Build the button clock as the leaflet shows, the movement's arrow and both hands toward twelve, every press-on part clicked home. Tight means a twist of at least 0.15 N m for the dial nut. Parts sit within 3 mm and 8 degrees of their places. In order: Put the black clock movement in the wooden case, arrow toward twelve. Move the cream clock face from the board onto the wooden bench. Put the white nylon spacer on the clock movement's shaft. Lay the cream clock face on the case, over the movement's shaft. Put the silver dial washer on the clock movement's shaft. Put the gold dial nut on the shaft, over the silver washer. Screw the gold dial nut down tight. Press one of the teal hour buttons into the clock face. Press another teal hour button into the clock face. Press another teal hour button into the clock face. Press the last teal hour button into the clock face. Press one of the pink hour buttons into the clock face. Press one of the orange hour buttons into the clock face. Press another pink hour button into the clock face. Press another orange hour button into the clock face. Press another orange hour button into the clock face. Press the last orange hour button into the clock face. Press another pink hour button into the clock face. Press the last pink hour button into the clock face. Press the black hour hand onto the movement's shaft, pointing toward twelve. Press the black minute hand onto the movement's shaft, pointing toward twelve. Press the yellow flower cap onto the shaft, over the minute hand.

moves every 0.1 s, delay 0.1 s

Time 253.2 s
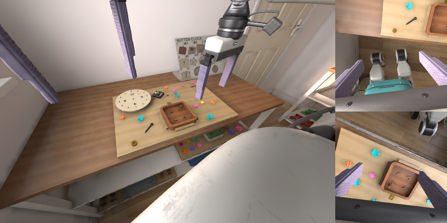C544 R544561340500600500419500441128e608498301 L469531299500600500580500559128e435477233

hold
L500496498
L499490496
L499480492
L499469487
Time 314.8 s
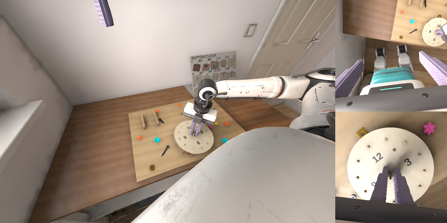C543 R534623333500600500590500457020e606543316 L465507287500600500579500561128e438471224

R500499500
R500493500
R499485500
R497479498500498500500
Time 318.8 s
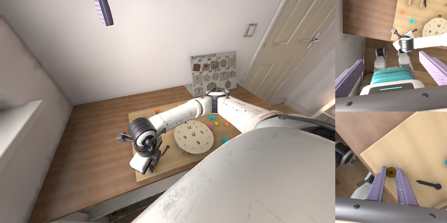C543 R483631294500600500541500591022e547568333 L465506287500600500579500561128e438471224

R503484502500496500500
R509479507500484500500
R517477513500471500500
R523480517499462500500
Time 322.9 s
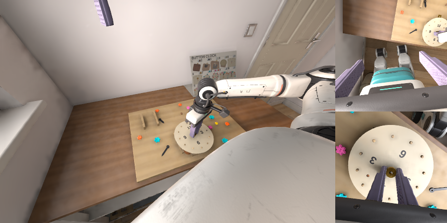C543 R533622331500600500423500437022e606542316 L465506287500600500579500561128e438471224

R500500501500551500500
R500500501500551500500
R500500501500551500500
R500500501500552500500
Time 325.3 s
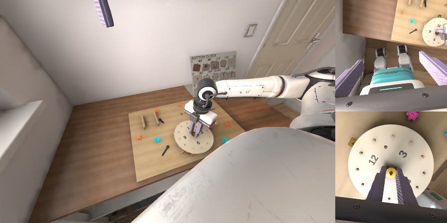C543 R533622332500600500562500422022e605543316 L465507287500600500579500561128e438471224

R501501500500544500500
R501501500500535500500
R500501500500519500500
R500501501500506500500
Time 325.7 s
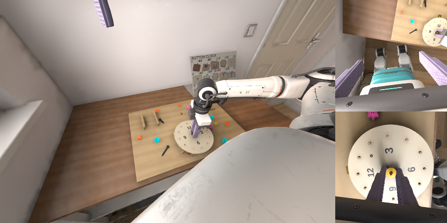C543 R533622332500600500507500400022e606543316 L465507287500600500579500561128e438471224

hold
hold
R501501501500499500511
hold
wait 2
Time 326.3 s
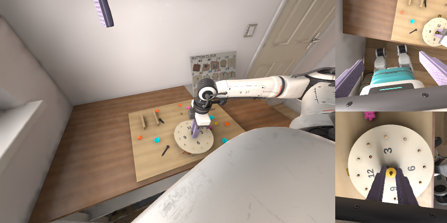C543 R533622332500600500505500400022e606543316 L465507287500600500579500561128e438471224

hold
R499500499500500500500
R499499499500496500500
R499499500500488500500
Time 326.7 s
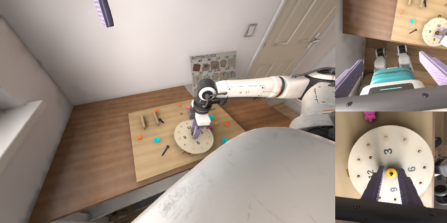C543 R533622332500600500506500400033e605543316 L465507287500600500579500561128e438471224

R500499500500479500500
R500500500500472500500
R500500500500464500500
R499500500500455500500
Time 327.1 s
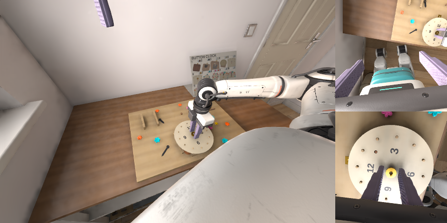C543 R533622332500600500541500409033e605543316 L465507287500600500579500561128e438471224

R500500500500449500500
R500500500500448500500
R500500500500448500500
R500500500500448500500
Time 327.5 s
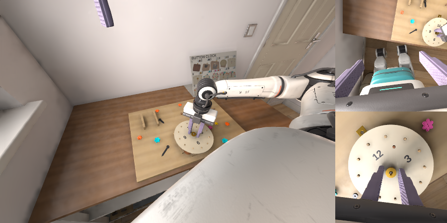C543 R533622332500600500593500463033e605543316 L465507287500600500579500561128e438471224

R500500500500448500500
R500500500500448500500
R500500500500448500500
R500500500500448500500
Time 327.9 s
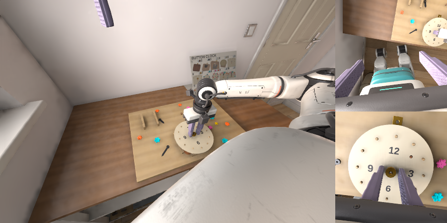C543 R533622332500600500591500542033e605543316 L465507287500600500579500561128e438471224

R500500500500448500500
R500500500500448500500
R500500500500448500500
R500500500500448500500
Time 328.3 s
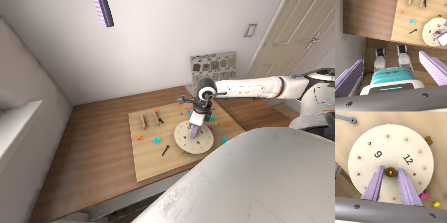C543 R533622332500600500533500594033e605543316 L465507287500600500579500561128e438471224

R500500500500448500500
R500500500499448500500
R500500500499448500500
R500500500500448500500
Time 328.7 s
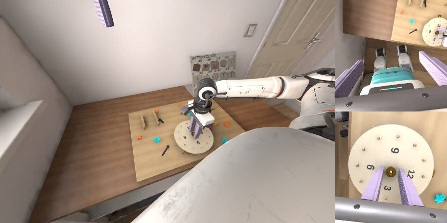C543 R533622332500600500455500589033e605543316 L465507287500600500579500561128e438471224

R500500500500448500500
R500500500500448500500
R500500500500448500500e501496502
R500500500500448500500
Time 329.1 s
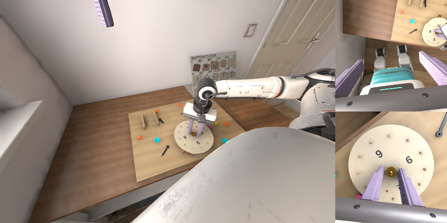C543 R533622332500600500404500529033e605543316 L465507287500600500579500561128e438471224

R500500500500448500500
R501501499500448500500
R500500500500452500500
R500500501500460500500
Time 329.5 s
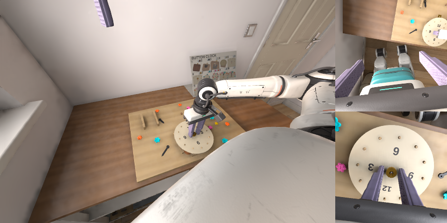C543 R533622331500600500412500452033e605542316 L465507287500600500579500561128e438471224

R500500500500473500500
R500500500501488500500
hold
R500500500500500500500
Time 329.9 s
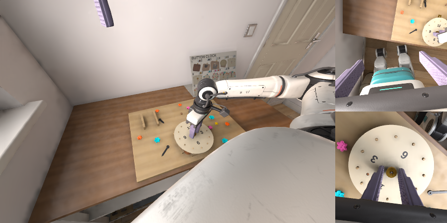C543 R533622332500600500433500426033e605543316 L465507287500600500579500561128e438471224

R500500500500500500483
hold
hold
hold
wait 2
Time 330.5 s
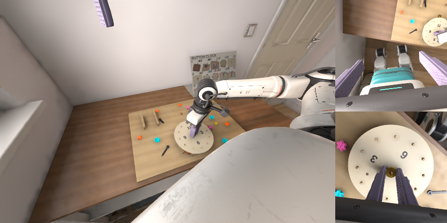C543 R533622332500600500433500425023e605543316 L465507287500600500579500561128e438471224

R500500501500505500492
R500501501500512500500
R500501501500520500500
R500501501500528500500
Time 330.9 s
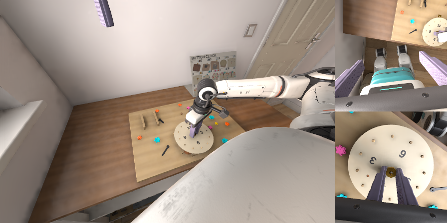C543 R533622332500600500424500435022e605543316 L465507287500600500579500561128e438471224

R500501501500537500500
R500501501500546500500
R500501501500551500500
R501501501500552500500
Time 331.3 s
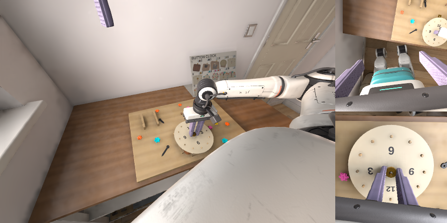C543 R533622332500600500401500490022e605543316 L465507287500600500579500561128e438472224

R501501501500553500500
R501501501500553500500
R501501501500553500500
R501501501500553500500
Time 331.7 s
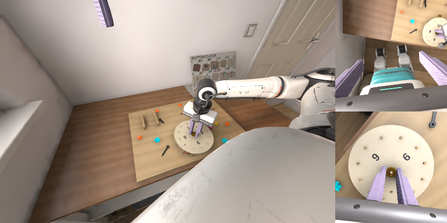C543 R533622332500600500424500565022e605543316 L465507287500600500579500561128e438471224

R501501501500553500500
R501501501500553500500
R501501501500552500500
R501501501500552500500
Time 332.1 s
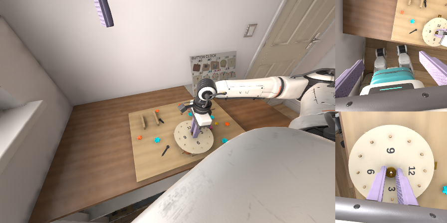C543 R533622332500600500494500600022e605543316 L465507287500600500579500561128e438471224

R501501500500553500500
R501501500500553500500
R501501500500553500500
R501501500500553500500
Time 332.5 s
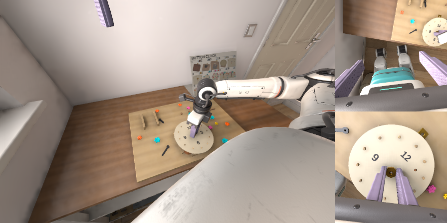C543 R533622332500600500568500573022e605544316 L465507287500600500579500561128e438471224

R501501500500552500500e499497502
R501501500500552500500
R501500500500552500500
R501500500500552500500
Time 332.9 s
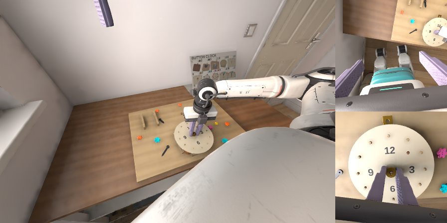C543 R533622332500600500600500501022e606543316 L465507287500600500579500561128e438471224

R500500500500552500500
R500500500500552500500
R500500500500552500500
R500500500500552500500
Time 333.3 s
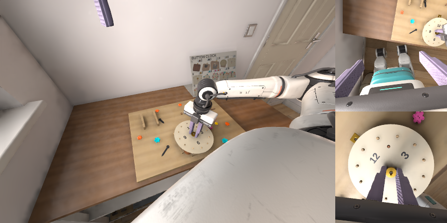C543 R533622332500600500570500429022e606543316 L465507287500600500579500561128e438471224

R500500500500548500500
R500500500500541500500
R500500501500528500500
R500500501500512500500
